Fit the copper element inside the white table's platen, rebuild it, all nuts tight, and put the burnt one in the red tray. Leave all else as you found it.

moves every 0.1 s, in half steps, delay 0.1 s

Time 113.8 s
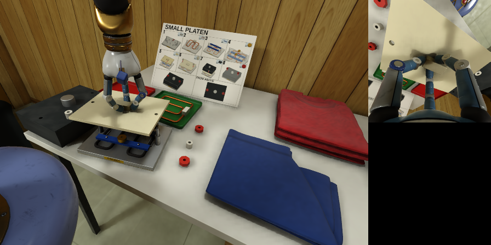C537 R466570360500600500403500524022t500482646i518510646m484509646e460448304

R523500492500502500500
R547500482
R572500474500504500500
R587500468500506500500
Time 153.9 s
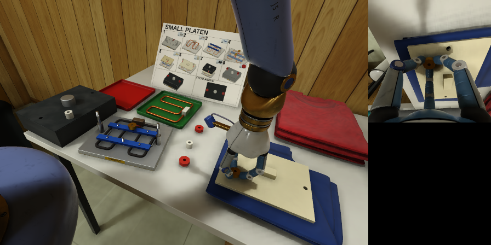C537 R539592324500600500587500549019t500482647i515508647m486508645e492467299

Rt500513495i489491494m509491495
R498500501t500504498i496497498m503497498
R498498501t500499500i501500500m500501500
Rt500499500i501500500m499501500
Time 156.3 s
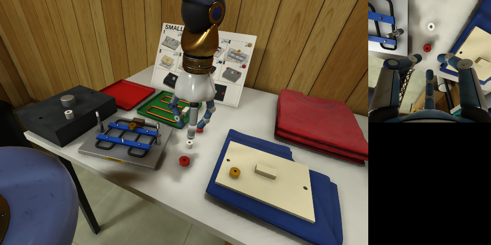C537 R507572343501600500581500441037t500473646i523514647m477513647e462451308

R409500554501580502500
R409500554499580503500
R411500553499580503500
R411502553501580502500
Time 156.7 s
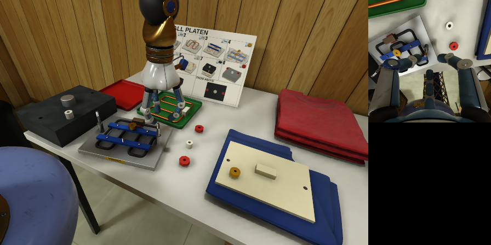C537 R488573354500600500533500406037t500473646i523514647m477513647e449451314

R410508552500578500500
R415520549500578500500
R438542537501572502500
R464560521501562502500
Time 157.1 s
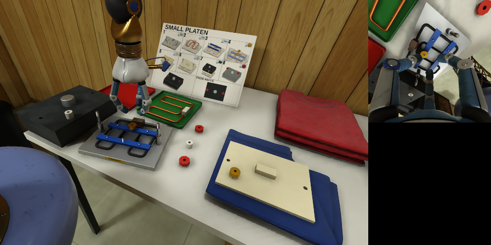C537 R469576365500600500476500403037t500473646i523514647m477513647e434453320

R485556510501538502500
R495540503500514500500
R499520498
R502508499502500499500
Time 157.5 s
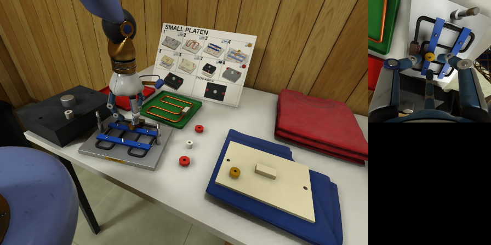C537 R466586367500600499454499411037t500473646i523514647m477513647e431460328

hold
hold
R500500500
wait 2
R500512500501510502500
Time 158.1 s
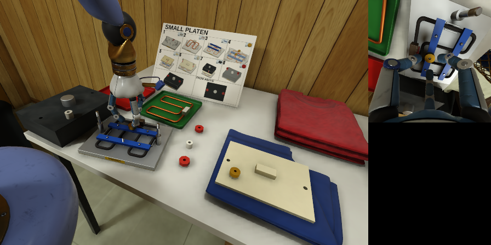C537 R466587367500600500454500411037t500473646i523514647m477513647e431461328

R502524499501520502500e491520518
R502528499500516500500
R500524500
R500516500500502500500
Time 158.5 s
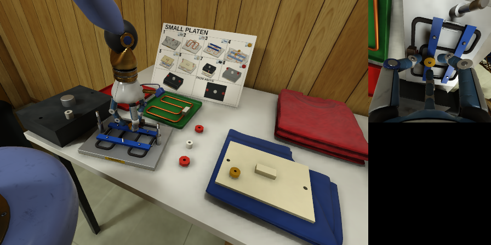C537 R466592367500600500445500416037t500473646i523514647m477513647e430464331

hold
R500500500
hold
Rt500502500i497498500m503498500
Rt500505500i495497500m505497500
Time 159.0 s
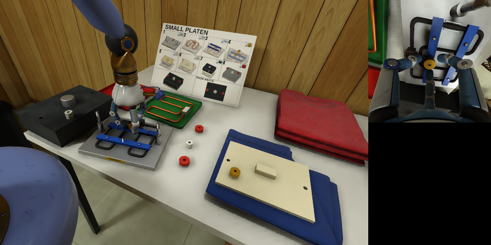C537 R466593367500600500445500417037t500473646i523514647m478513647e431465333

hold
Rt500505501i495497500m505497500
Rt500505501i495497500m505497500
Rt500505500i495497500m505497500
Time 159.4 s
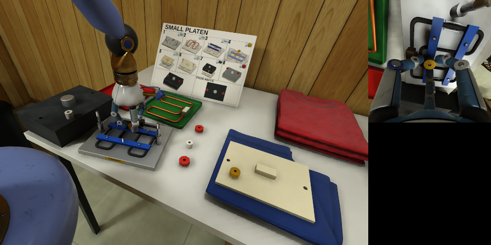C537 R466593367500600500445500417025t500479647i518510647m483510647e431465333

Rt500506499i499499499m501499499
Rt500505498i494497497m506496497
Rt500512494i485491491m515491491
Rt500518490i477486485m524486485
Rt500520489i475485484m525485483
Rt500519490
R500498500500498500500
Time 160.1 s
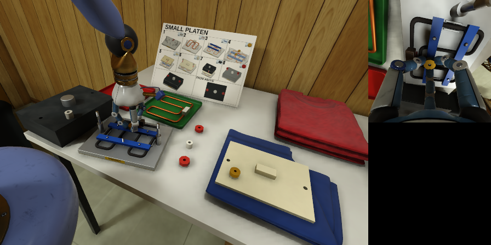C537 R466593367500600500445500417018t500483646i515510646m486509646e431465333

R500498500500484500500i477485485
R500498500500468500500
R500498500500460500500
R500498500500458500500i479483485m525488484
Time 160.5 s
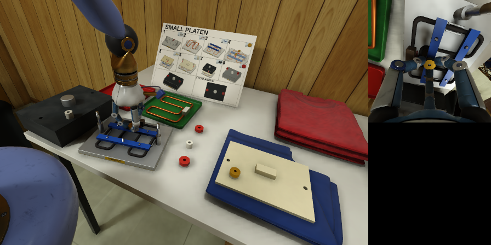C537 R466593367500600500455500411018t500483646i514511646m485508646e432465332

R498498501500458500500
R498498501500458500500i482480486m528491484
R496498502500458500500
R496498500500460500500i484480487m530494484
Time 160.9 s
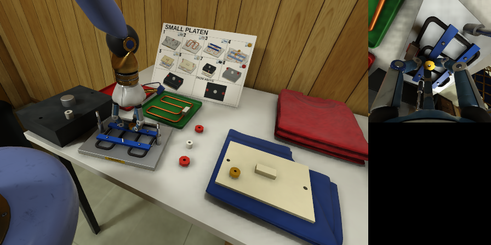C537 R467593367500600500484500401019t500483646i511512645m482505647e435464332

R497498499500474500500i483480486m530494483
Ri481478485m529496484
Ri482477484m528498484
hold
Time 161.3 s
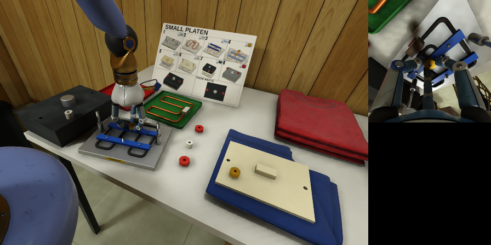C537 R466593367500600500503500400018t500484646i513512646m484503646e436464331

Ri482476484m529499484
hold
Rt499518490i482475484m530500484
hold
R502498499500494500500t499520489i481474482m532500482
R502498499500484500500t499520489
R502498499500478500500t499520489i480473481m533501482
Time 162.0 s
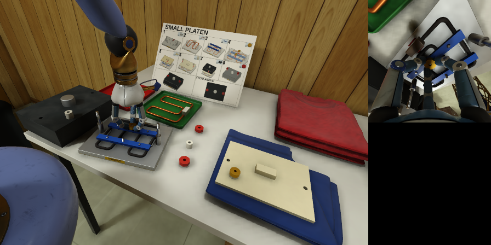C537 R466593367500600500505500400017t500484646i514511646m485503646e436464331

R502498499500476500500t499520489
R502498499500480500500t499520489i481473481m533502482
hold
hold
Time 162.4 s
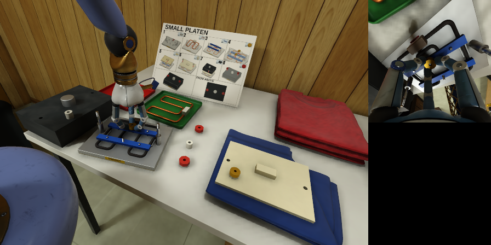C537 R466593367500600499519499402017t500484646i515511646m485504646e437463331

Rt499520489i479473481m533502482
hold
R507498501502498499500t499520489i472483482m526494484
Rt499518490i470497484m515483488
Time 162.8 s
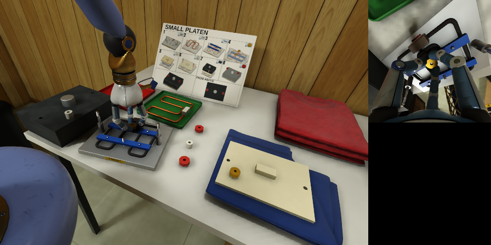C537 R465594367500600500520500402020t500487645i517489641m501520642e437463331

Rt500516491i479508493m508475491
Rt500515492m505472492
R504494498t500513493i481509494m502471492
R502486499t500509496i486512498m496472496
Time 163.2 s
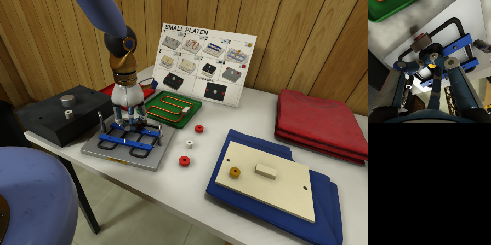C537 R466593367500600500520500402016t500490644i510486639m504521642e438463331

R500474500t500506497i489514500m492473498
R498468501t501505498i492515502m492476498
R496472502t500501500i494512501m502490497
R496484502t500499501i494510502m504499499
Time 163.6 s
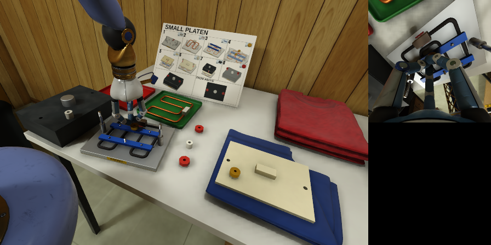C537 R466589367500600500520500402002t500493643i511492641m493503644e436461328

Rt500495503i500514505m497502502
Rt500499503i497512505m500499502
Rm501498502
Rt500503501i496501501
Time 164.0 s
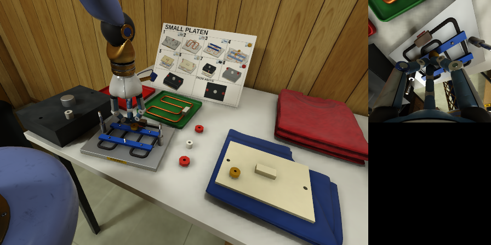C537 R465587367500600500520500402003t500491646i510504646m493505646e435460327

Rt500496500i501501500m496502500
Rt500490500i507504500m491505499
Rt500485500i512507500m487507500
Rt500485500i514508500m486508500
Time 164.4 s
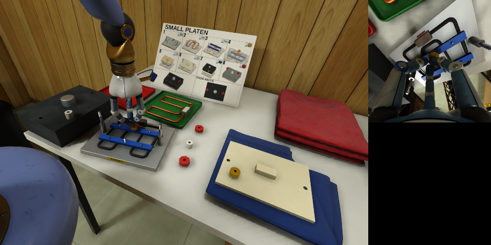C537 R465587367500600500520500402011t500486647i511507646m489507646e435460327

hold
Rm494503500
hold
hold
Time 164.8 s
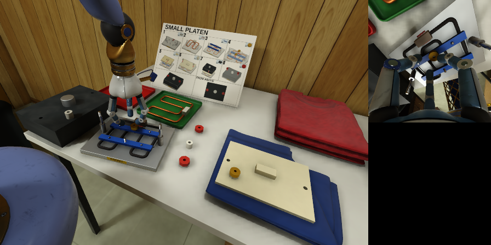C537 R465587367500600500520500402037t500473646i523513646m477513647e435460327

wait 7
R510498497
R518498495
R516500496
hold
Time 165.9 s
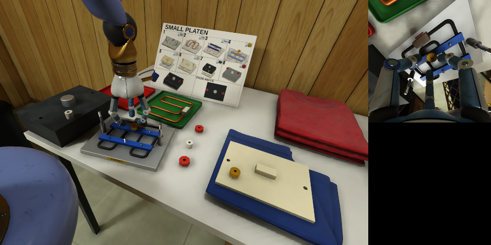C537 R467587367500600500520500402038t500473646i524514646m477513647e436460327

R502500499
hold
hold
hold
hold
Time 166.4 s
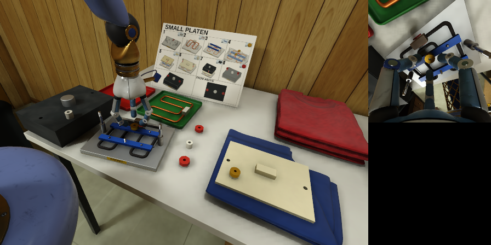C537 R468587366500600500520500402038t500473646i524514646m477513647e437460327

Rt500501500i499499500m502499500
Rt500503499i496498499m505497499
R500504500498524501500t500501500i499499500m501499500
R502514499499568503500t500503499i496498499m504498499
R500522500501596502500t500500501i500500501m499501501
R500528500500606500500
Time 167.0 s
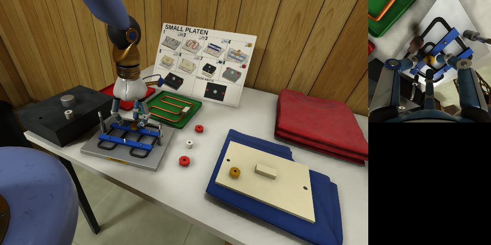C537 R468589366499600500488500401032t500476646i521512646m480511646e436461329

R500524500500582500500
R500512500500540500500
Rm499500500
hold
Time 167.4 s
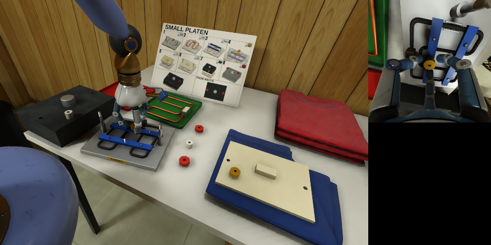C537 R468593366499600500443500418034t500475647i522512647m479512647e431466333

R500500500
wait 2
Rt500506500i495497500m505497500
hold
Rt500506500i495497500m505497500
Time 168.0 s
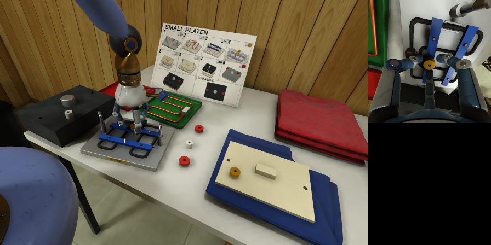C537 R468593366499600500444500417032t500476647i521512647m479512647e431466333

Rt500506499i495497499m506497499
Rt500501499i495497499m506497499
Rt500502499i499499499m502499499
Rt500508497i492496496m508495496
Rt500514494i485492492m515491491
Rt500517492i481489489m520488488
hold
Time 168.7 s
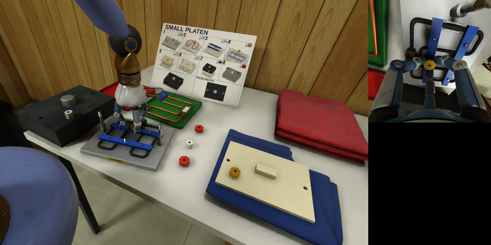C537 R468593366499600500444500417019t500482647i515509646m484509647e431466333

R500498500500474500500t500514494i484491491m517491491
R500498500500428500500t500511495i487493493m514493493
R500498500502396499500i487492493
R500498500502386499500t500513494i486490491m516492491
